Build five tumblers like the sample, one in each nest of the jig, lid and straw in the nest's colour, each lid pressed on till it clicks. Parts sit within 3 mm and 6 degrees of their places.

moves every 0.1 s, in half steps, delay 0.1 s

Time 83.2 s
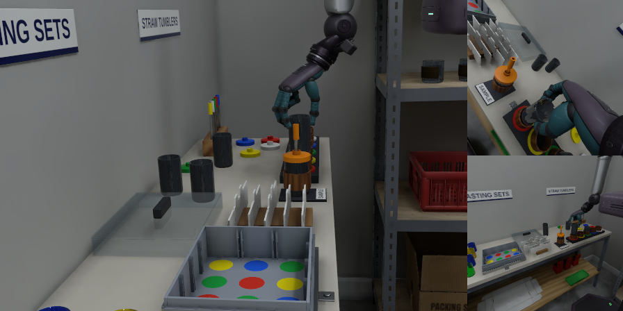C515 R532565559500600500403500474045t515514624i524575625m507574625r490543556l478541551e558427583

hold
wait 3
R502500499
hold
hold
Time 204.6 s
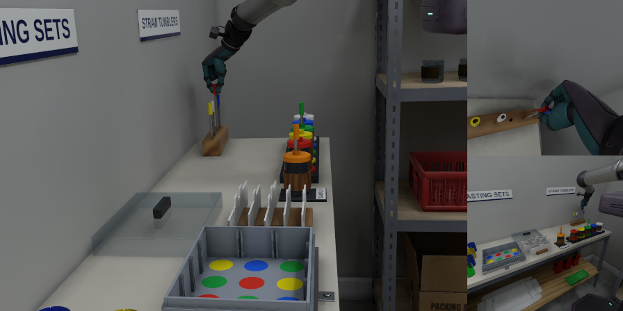C515 R481555657499600500424500565001t515536624i516559625m507544565r490541559l478540553e538482563

R561448387e488458369
R566460375499496498500e498464361
R569466372e506464364
R570470371499496498500e516466366
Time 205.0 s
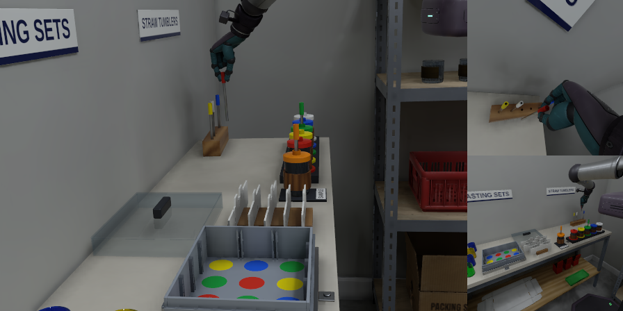C515 R489545641499600500423499564001t515536624i516559625m507544565r490541559l478540553e536474543

R573474372
R570474371499496498500
R570474371e542468372
R570474371499496498500e551468377
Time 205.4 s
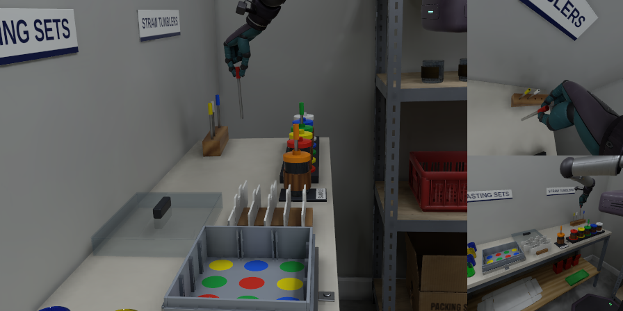C515 R500540621499600501422499562001t515536624i516559625m507544565r490541559l478540553e539468522

R571472373498496501500e559470379
R571472373498496501500e569466381
R571472373497496499500e579464380
R571472373499496498500e592466382
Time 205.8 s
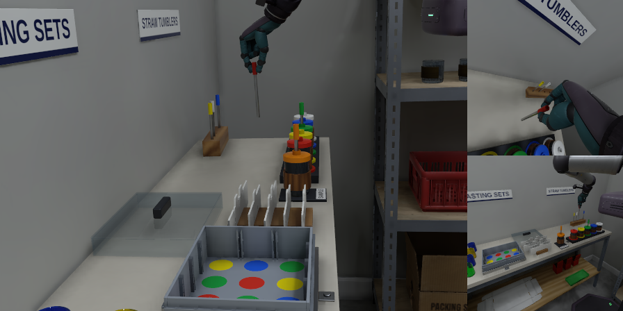C515 R511536600499600500420499561001t515536624i516559625m507544565r490541559l478540553e548463502

R569472374499496498500e603464386
R569474374t502505499r500501499l500501499e618460389
R569478376e628462399
R565488387499498498500
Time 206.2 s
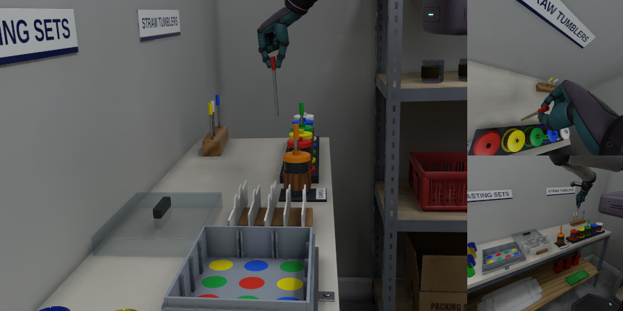C515 R522532579499600500419499559001t515536624i516559625m507544565r490542559l478541553e564457482

R557500402
R541514431
R524524460500498500500
R511520483
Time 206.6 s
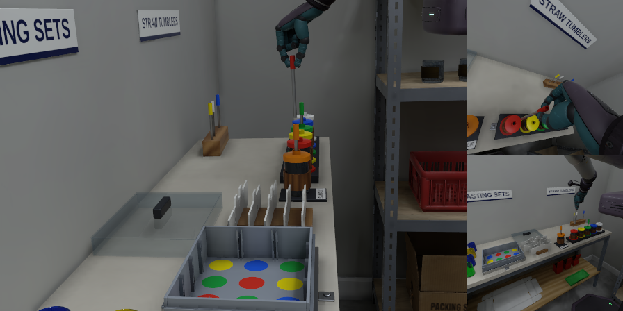C515 R531531562500600500419500558001t516535624i516559625m507544565r490542558l478541553e583453470

hold
hold
hold
hold
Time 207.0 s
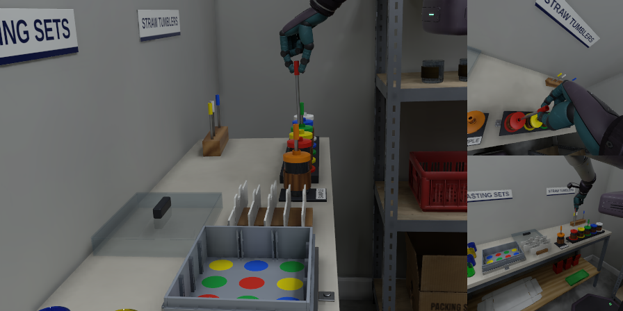C515 R532534559500600500418499558001t516536624i516559625m507544565r490542558l478541553e586455468

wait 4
R503500505
hold
hold
hold
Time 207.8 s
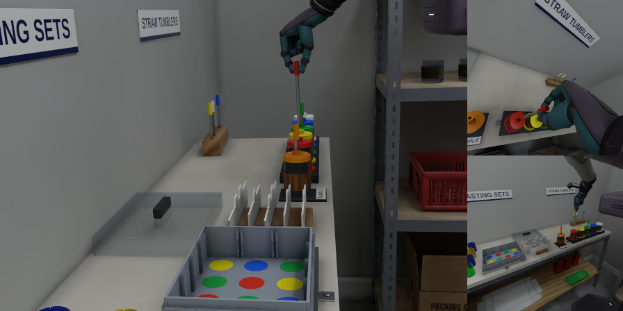C515 R532534560500600500418500558001t516536624i516559625m507544565r490542558l478541553e585455468

hold
R505510502502500504500
R507522501505500504500
R507532501505500504500
R505538502
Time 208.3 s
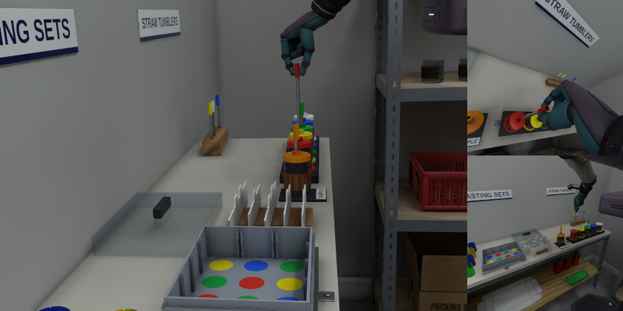C515 R532536560498600502418498558001t516536624i516559625m507544565r490542558l478541553e586458467

R504538503
R502538504
R501540502
R501546502
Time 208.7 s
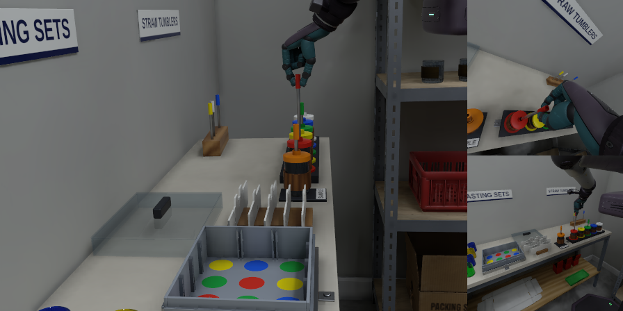C515 R533542560497600503418496558001t516536624i516559625m507544565r490542558l478541553e586465466

R503556501
R504564503
R504568503
R502568504
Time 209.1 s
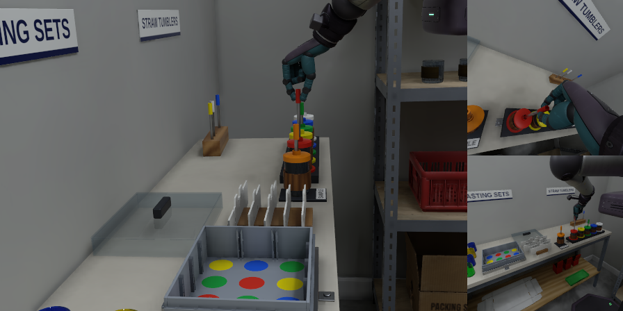C515 R533551560498600503418497558001t516536624i516559625m507544565r490542558l478541553e586473466

R501562502
R503554501
R503540501
R503528501
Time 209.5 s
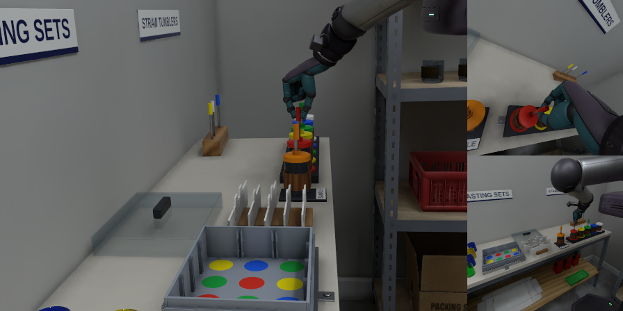C515 R533561560498600502418497558001t516536624i516559625m507544565r490542558l478541553e586483467

hold
Rt500505499i501494498
hold
hold
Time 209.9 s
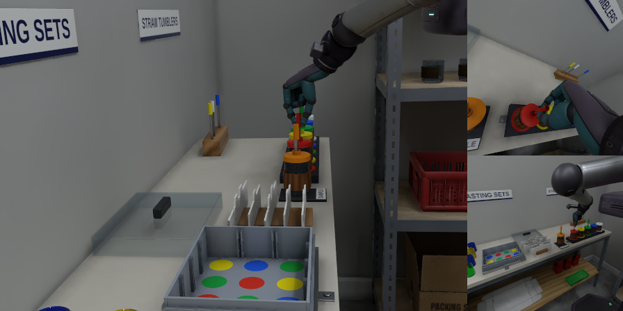C515 R533564560498600502418497558001t516535624i516558625m507544565r490542558l478541553e587486467

hold
R502498499
hold
R501498497
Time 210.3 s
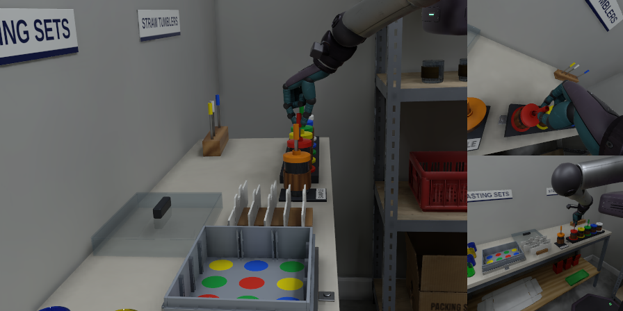C515 R533564560498600502418497558001t515535624i516558625m507544565r490542558l478541553e587486467

R502500499
hold
hold
hold
R501498502t500505499i500496499
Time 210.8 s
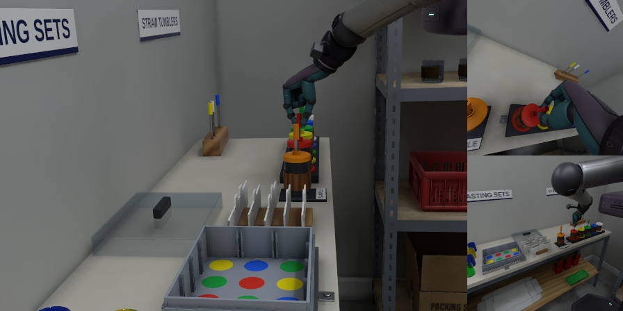C515 R533564559498600502418497558001t515535624i516558625m507544565r490542558l478541553e587485467

R501496502t500502500i500499500
R501494502t500499500i500501500
R502490504t500496500i500503500
R504476503t501495500i500505500
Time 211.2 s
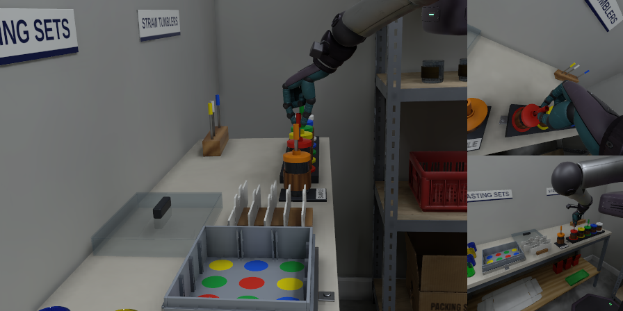C515 R532564559498600502418497558003t515534625i516559625m507544565r490542558l478541553e587485467

R499460507t500491500i499509500m500499503r500500502l501498502
R483442524i499507500m500499505r500500504l500499504
R463434551m500500504
R441446581t500499500m499501504r500498505l500500503
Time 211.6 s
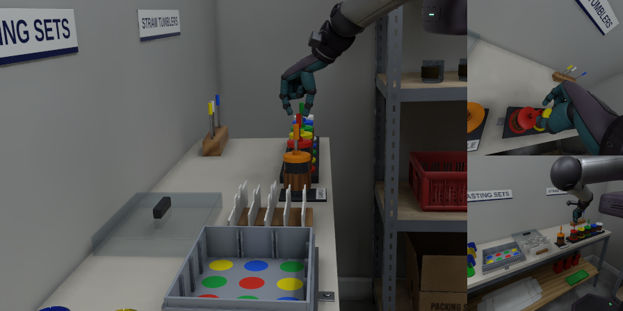C515 R531557561497600502418496558015t515526625i515568625m507543569r490542561l478540555e585481467

R424464601m499501503
R416482611499500498500r500499503l500500502
R412490616m500500502
R412494616m500500502r500500501
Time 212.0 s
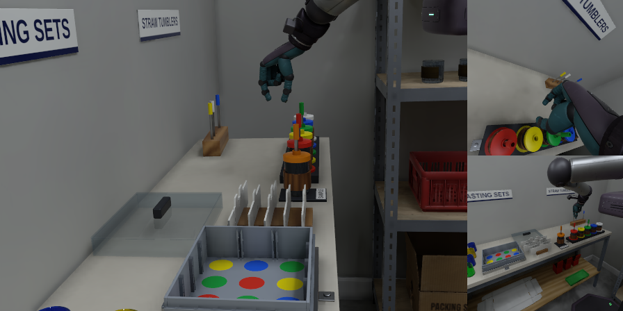C515 R519552576498600502418497558016t515525625i515569625m506544572r490540565l478540558e568478478

R413496618498500501500e405510613
R414496617l501499501e416510616
R414496617498500501500m500500501e426510618
R413496615e436508619
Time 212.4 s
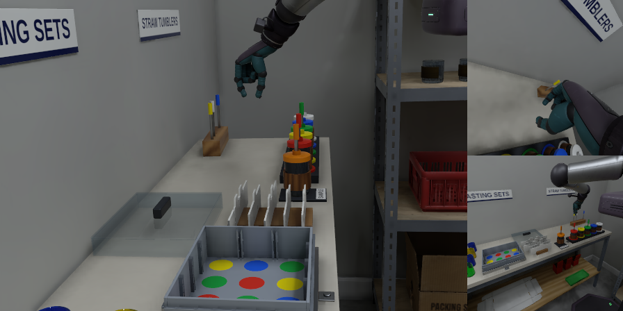C515 R504551595499600501418499558016t515525625i515569625m506544573r490540566l478540559e552479496

R413498615500500500500e444508622
R413500615e450504625
R414502612500500500500e458506628
R421510604e470512619
